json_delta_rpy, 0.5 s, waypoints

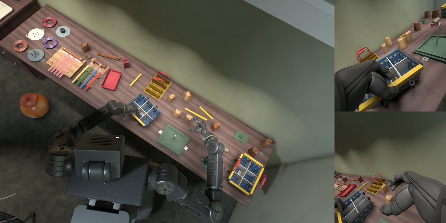R 399 -331 263, 21 79 -57, 97 -26 0, 46, tips 13 10 105, 20 69 105, 5 68 105, -8 34 55, -17 33 50. L 452 10 91, -20 -22 -96, -77 64 1, 7, tips 14 -26 105, 20 -46 105, 5 -44 104, -9 -36 47, -18 -35 42. Base. Camera 15 -140 1370, 37 -4 -93, 15 -98 10

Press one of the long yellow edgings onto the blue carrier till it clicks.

{"right": {"position": {"x": 1.5, "y": 0.7, "z": -0.2}, "rotation": {"roll": 0.0, "pitch": 0.1, "yaw": 0.0}, "grip": 0.58, "thumb": {"thumb_x": -0.1, "thumb_y": -0.2, "thumb_z": 0.0}, "index": {"index_x": -0.1, "index_y": 0.2, "index_z": 0.1}, "middle": {"middle_x": 0.0, "middle_y": 0.1, "middle_z": 0.0}, "ring": {"ring_x": 0.0, "ring_y": 0.0, "ring_z": 0.1}, "little": {"little_x": -0.3, "little_y": 0.4, "little_z": -0.7}}, "left": {"position": {"x": 0.1, "y": -0.6, "z": -16.0}, "rotation": {"roll": 0.2, "pitch": 0.2, "yaw": 0.0}, "grip": 0.00, "thumb": {"thumb_x": 2.5, "thumb_y": -34.0, "thumb_z": -17.5}, "index": {"index_x": -4.0, "index_y": 15.4, "index_z": -8.1}, "middle": {"middle_x": -0.8, "middle_y": 14.9, "middle_z": -8.8}, "ring": {"ring_x": 0.0, "ring_y": 0.0, "ring_z": 1.0}, "little": {"little_x": 0.6, "little_y": 1.0, "little_z": 0.8}}, "base": {"forward": -0.1, "left": -0.4, "turn_left": 0.0}}
